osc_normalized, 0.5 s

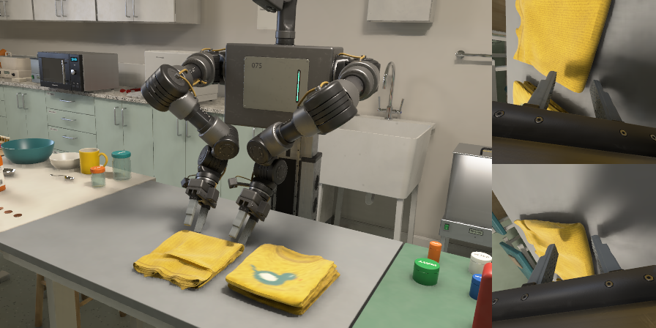R 461 -113 804, 64 3 -77, -77 10 -63, 52. L 480 33 805, 61 -19 -77, -77 10 -63, 52. Base. Camera 1515 458 1318, -90 -35 -27, -38 93 3

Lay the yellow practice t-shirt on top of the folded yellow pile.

[0.001, -0.002, -0.023, -0.002, -0.012, 0.007, 0.05, 0.002, 0.003, -0.024, -0.001, -0.010, -0.001, 0.05, 0.000, 0.000, 0.000]
